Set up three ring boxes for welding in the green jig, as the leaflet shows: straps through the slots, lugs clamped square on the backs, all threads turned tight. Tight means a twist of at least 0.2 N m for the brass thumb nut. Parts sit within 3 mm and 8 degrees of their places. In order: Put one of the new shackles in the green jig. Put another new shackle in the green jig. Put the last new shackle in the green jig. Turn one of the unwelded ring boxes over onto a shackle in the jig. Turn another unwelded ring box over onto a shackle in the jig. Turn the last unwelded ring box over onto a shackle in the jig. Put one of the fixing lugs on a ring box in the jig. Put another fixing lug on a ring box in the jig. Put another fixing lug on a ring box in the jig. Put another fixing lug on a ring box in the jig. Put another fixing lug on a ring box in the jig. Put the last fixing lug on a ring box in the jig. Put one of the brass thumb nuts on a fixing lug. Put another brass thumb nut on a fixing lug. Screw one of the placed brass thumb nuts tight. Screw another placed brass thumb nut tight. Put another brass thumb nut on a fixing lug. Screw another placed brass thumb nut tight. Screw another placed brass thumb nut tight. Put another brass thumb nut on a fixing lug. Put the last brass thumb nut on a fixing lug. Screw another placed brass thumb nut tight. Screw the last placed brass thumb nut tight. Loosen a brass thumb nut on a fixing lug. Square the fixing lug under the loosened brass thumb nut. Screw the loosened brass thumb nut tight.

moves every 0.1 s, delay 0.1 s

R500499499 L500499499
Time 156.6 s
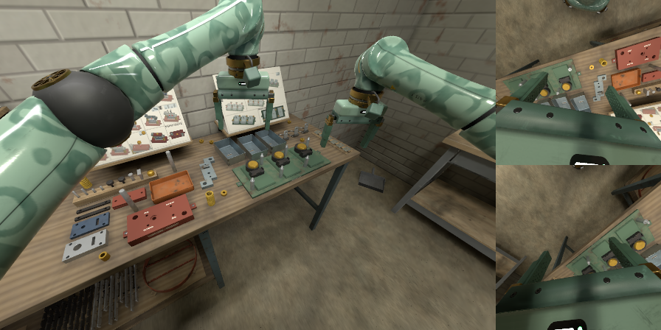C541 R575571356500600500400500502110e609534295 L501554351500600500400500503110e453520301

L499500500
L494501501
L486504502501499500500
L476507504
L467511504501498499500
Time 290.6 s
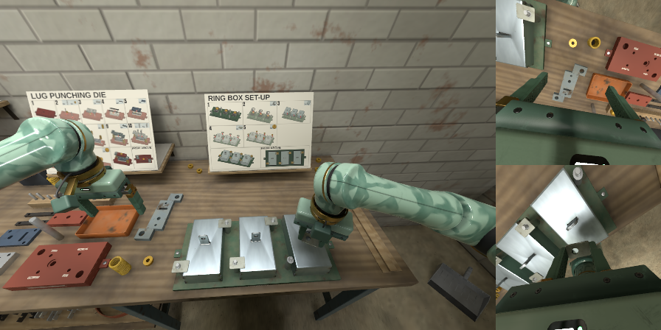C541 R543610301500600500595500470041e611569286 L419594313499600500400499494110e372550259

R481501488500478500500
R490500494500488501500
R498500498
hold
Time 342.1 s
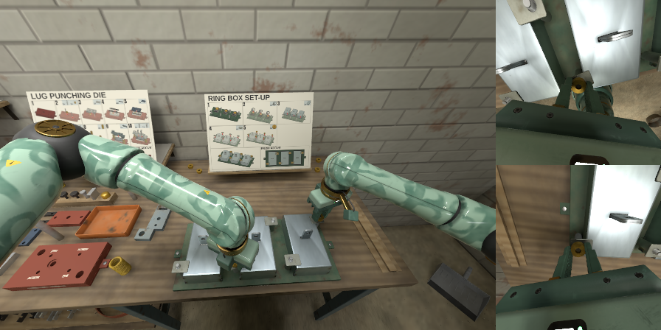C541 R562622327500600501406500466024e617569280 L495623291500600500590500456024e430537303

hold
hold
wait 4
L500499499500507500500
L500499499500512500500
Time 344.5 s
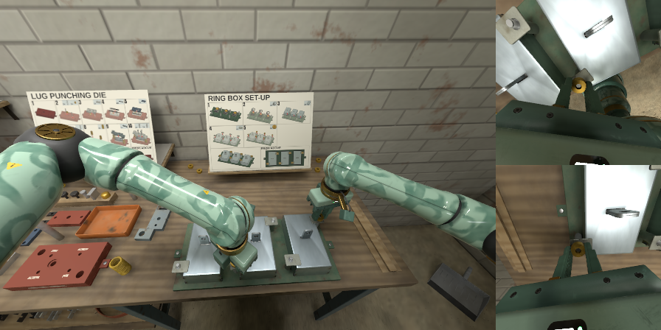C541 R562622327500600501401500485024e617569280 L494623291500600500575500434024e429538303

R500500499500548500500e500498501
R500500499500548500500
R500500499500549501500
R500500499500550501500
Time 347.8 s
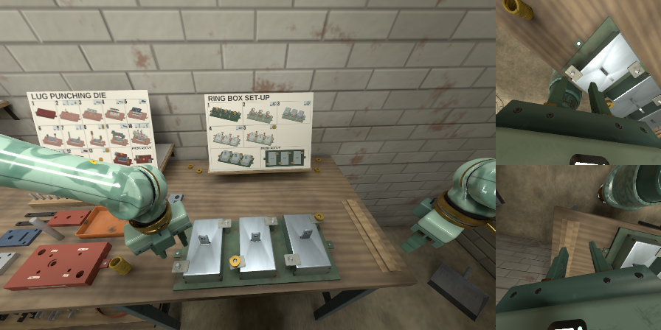C541 R605602295500600501415501447040e641532233 L456605294501600500579499561040e391519281

R513498490499489500500 L452498497499454501500e458523453
R504499497 L453497497500455501500e466523452
R501500500500500499500 L452497497500455501500e473520451
L453497497499455501500e477518452
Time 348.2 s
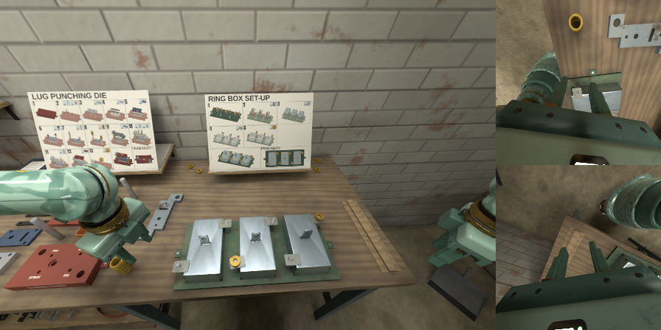C541 R612602290499600500427500432040e640527226 L436604293501600500523500597040e373528261

L453498497499455501500e483518453
L452497497499455501500
L453497497499455501500
L457498495499459501500
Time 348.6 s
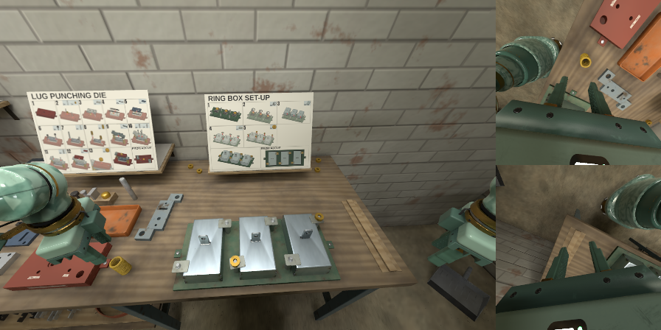C541 R612601290500600501426501432040e640527226 L415602292501600500457500590040e365535240

L468499490500470501500
L480499487500482501500
L491499490499492501500
hold
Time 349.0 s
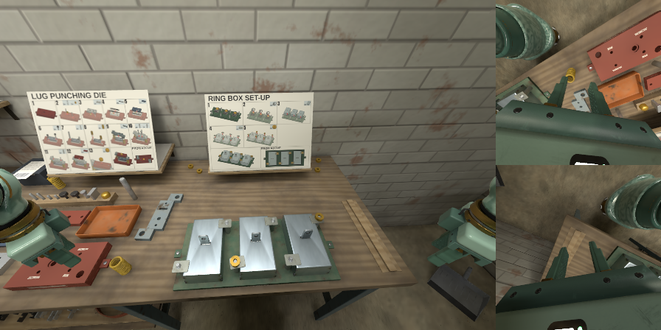C541 R612601290500600500426501432040e640527226 L401601289501600500422500562040e364541226

R500500500
hold
hold
hold
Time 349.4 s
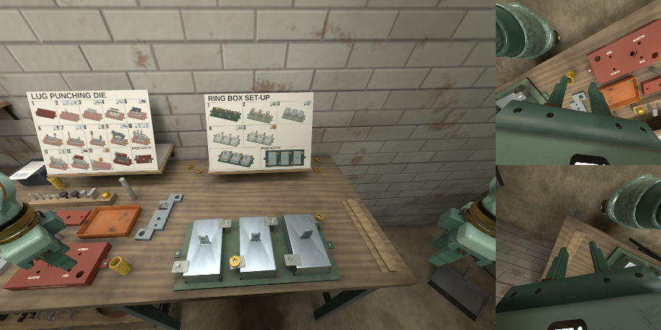C541 R612601290500600500426501432040e640527226 L401601288500600499420501560040e364542226

B500500497
B502501486
B504502472
B506502459
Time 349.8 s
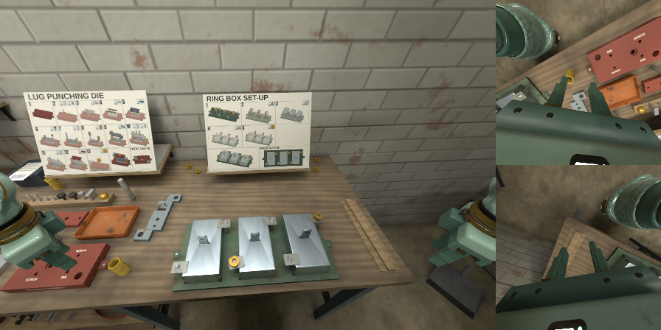C541 R612601290500600500426501432040e640527227 L401601288500600500420500561040e364542226

B508502447
B509503438
B509504430
B510504427
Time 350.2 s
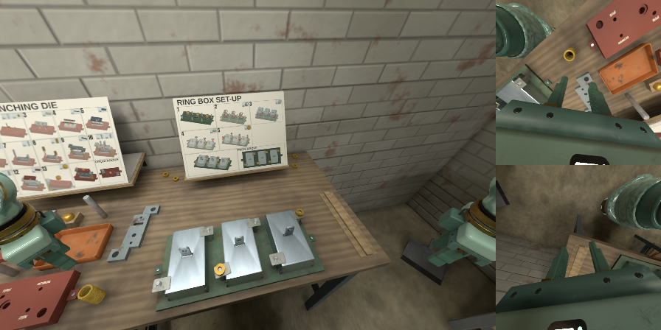C541 R612601290500600500426501432040e640527226 L401601288500600499420500561040e364542226

B510503428
B510503432
B509503439
B507503448
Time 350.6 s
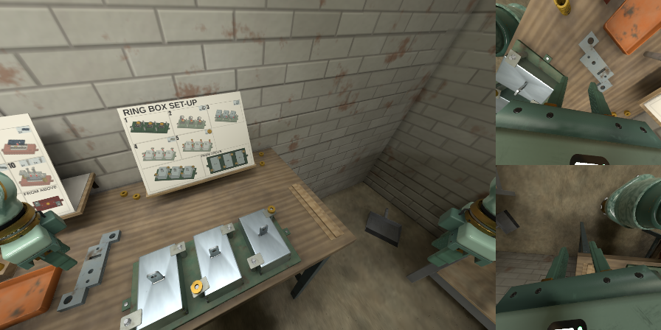C541 R612601290500600500426501432040e640527226 L401601288500600499420501561040e364541226

B506502460
B504502473
B502501488
hold
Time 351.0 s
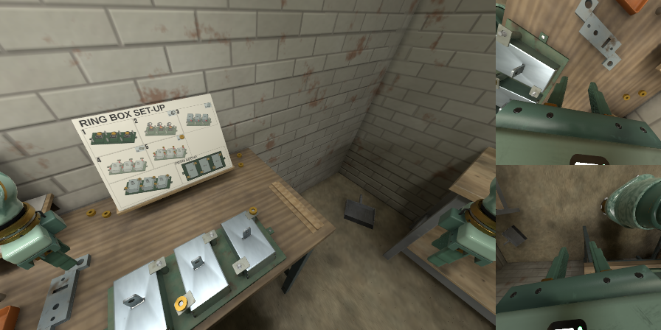C541 R612601290500600501426501432040e640527226 L401601288500600499420501561040e364541226

hold
hold
hold
L493501511
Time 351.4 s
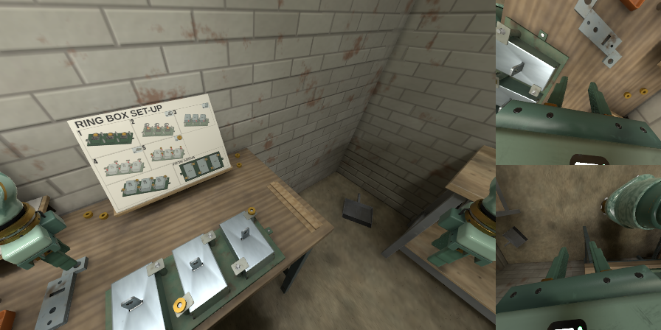C541 R612601290500600500426501432040e640527226 L401601288500600499420500561040e364542226

L484503523
L477504535
L472505543
L469505547501500501500
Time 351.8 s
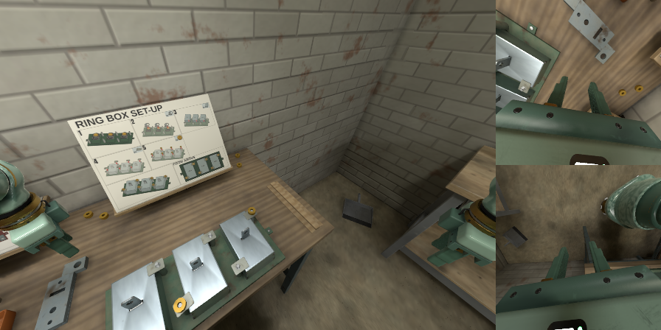C541 R612601290500600500426501432040e640527226 L395602297500600499420501561040e364539232

L468505548
L467505549502500501500
L467505549e513492540
L467508548e518495545
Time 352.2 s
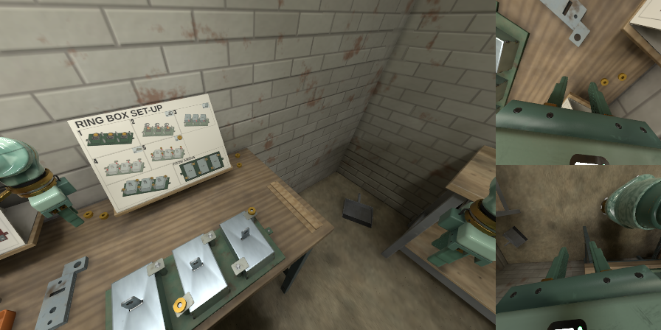C541 R612601290500600500426501432040e640527226 L382605317501600499420501561040e367535249

L470512545
L480529531502500502500
L489543515
L495541505
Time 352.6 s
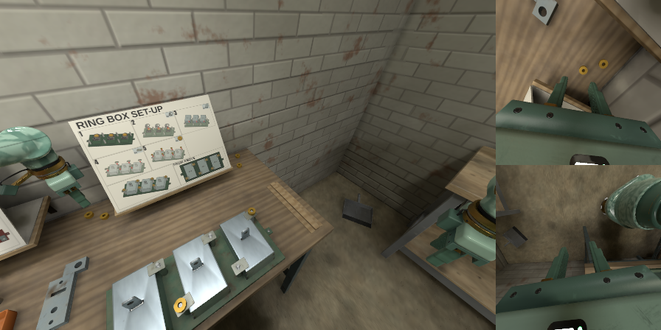C541 R612602290500600500426501432040e640528227 L370613335501600499420501561040e375537267

L498530501
L500515500
hold
hold
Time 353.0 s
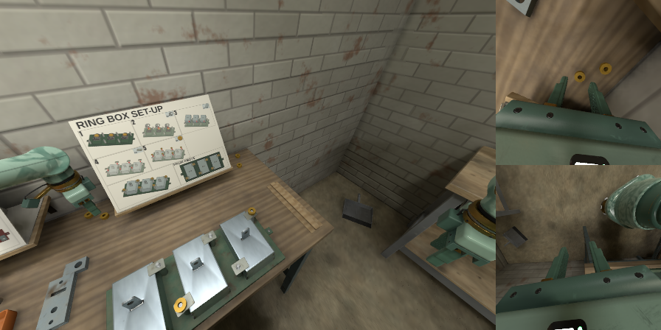C541 R612602290500600500426501432040e640528227 L369627337500600500420500560040e378544271

hold
L500500500
L500501500
L500508502
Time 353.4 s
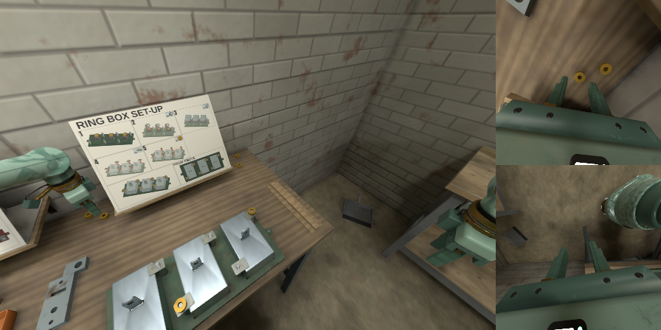C541 R612602290500600500426501432040e640528227 L369627337500600500420500560040e378544270

L500516504
L499519505
L499518504
L500515502
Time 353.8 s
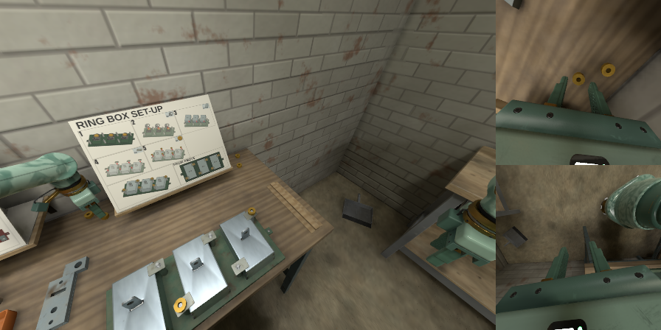C541 R612602290500600500426501432040e640528227 L369634338500600500420500560040e380547273

L500513500
L500512500
L500510500
L499506500
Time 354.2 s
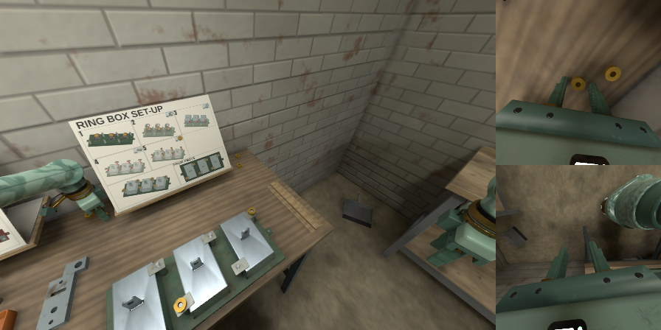C541 R612602290500600500426501432040e640528227 L369640339500600500420500560040e383552276

hold
hold
L501499499500501500460
hold
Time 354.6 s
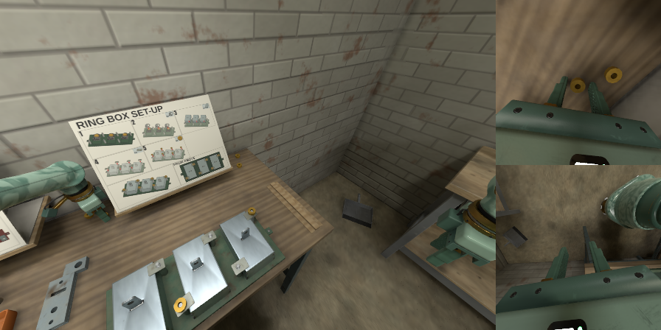C541 R612602290500600500426501432040e640528227 L369641339500600500420500560040e383553276

L500500500
hold
hold
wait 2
L500488500e495489498
